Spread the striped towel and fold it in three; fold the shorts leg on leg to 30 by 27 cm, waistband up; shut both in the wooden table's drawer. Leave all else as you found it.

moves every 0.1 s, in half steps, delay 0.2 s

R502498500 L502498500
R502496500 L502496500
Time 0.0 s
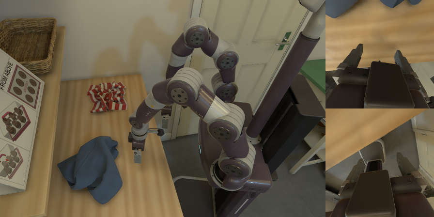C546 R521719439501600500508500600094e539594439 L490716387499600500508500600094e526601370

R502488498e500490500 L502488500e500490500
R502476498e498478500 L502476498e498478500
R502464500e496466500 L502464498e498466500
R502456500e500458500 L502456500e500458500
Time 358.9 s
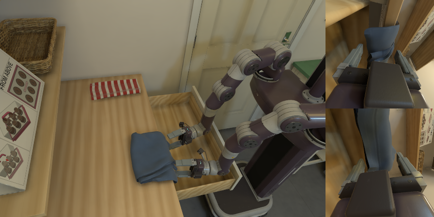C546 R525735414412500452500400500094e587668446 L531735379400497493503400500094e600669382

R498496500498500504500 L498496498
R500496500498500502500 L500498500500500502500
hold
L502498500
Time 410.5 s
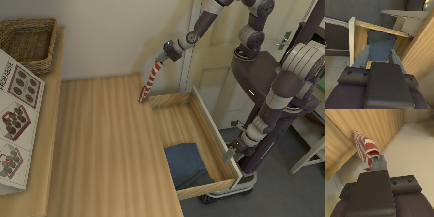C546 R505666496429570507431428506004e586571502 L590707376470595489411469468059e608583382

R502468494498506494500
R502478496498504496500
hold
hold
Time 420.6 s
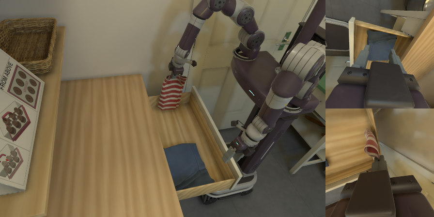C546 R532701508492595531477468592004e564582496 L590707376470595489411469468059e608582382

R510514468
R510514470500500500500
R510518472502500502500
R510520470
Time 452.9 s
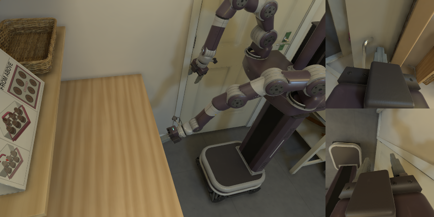C546 R562704513485596523446473580059e589581503 L510746423412542478459409489000e597663432

hold
hold
hold
hold
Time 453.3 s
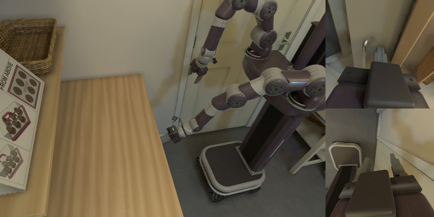C546 R562704513485596523446473580059e589582503 L510746423412542478459409489000e597663432

hold
L510496502
L522492504500500498500
L540492508502500494500
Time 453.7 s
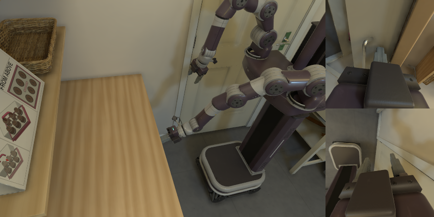C546 R562704513485596523446473580059e589581503 L510746423412542478459409489000e597663432

L550488512502500494500
L560484512502500492500
L566480510502498490510
L564478506502498486500
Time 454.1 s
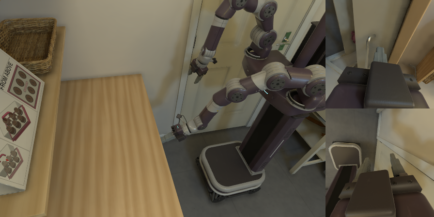C546 R562704513485596523446473580059e589581504 L517744425413545479456411489000e596656434

L564476502504500484510
L562472496504500482500
L562470488504498480511
L562468480504500480500
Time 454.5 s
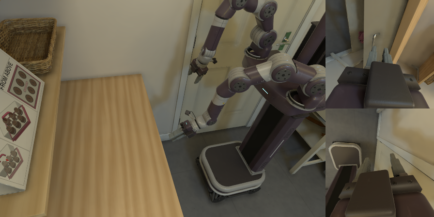C546 R562704513485596523446473580059e589581503 L530739426418554480448416486020e595642436

L564466474506500482511
L564466472506498482500
L562464472504498480510
L560464472504500480500
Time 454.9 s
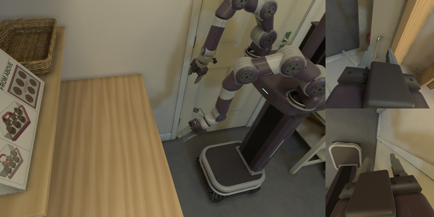C546 R562704513485596523446473580059e589581503 L543731422426565482437424484042e595627432

L562464474504500482506
L562466476504500482500
L562466476504500482507
L562466476504498484500
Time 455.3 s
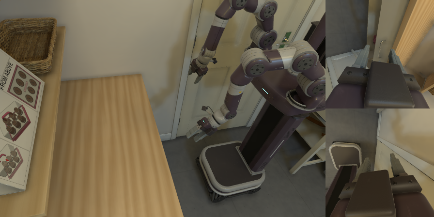C546 R562704513485596523446473580059e589581503 L555724416435574484428433482058e598614426

L562466476504498484507
L560464476504500484500
L558466476504500484505
L554468476504500486500
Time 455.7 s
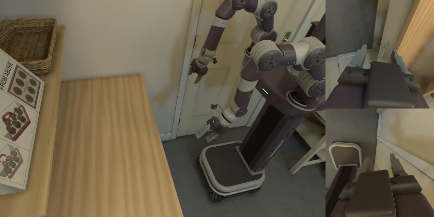C546 R562704513485596523446473580059e589581503 L566716411444581486421442480072e602602420

L548472480504500486503
L538478484502500488500
L528486490502498492500
L516492494
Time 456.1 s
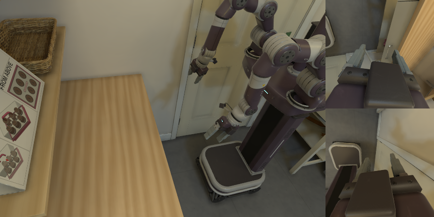C546 R562704512485596523446473580059e589582503 L576710406451587488416450479080e608592414

hold
L504500500
hold
hold
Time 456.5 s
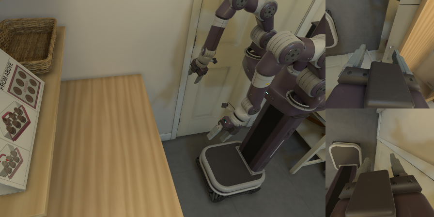C546 R562704513485596523446473580059e589582503 L578709405454588488415452478080e610589413

hold
hold
hold
hold
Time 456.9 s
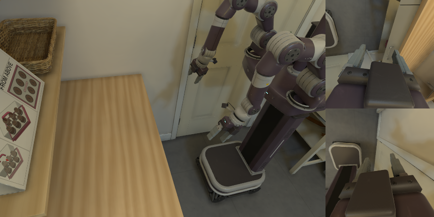C546 R562704513485596523446473580059e589581503 L579709405454588488415452478080e610589413

hold
hold
hold
hold
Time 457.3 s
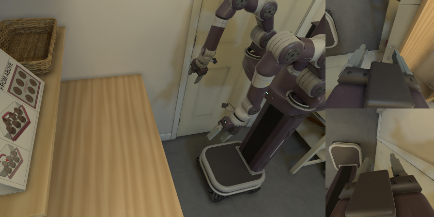C546 R562704513485596523446473580059e589581503 L579709405454588488415452478080e610589413

done
